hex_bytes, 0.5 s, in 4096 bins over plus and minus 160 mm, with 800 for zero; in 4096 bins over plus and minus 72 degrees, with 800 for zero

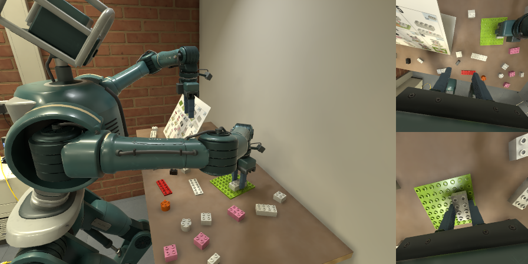R 155 498 677, 0 100 -1, 55 0 -83, 30. L -34 252 788, -1 100 0, 30 0 -95, 49. Base. Camera 1287, 0 39 92, 100 0 0

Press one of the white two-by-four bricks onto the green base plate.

8128008C7800800800D0F8008008008008008008E3800800800
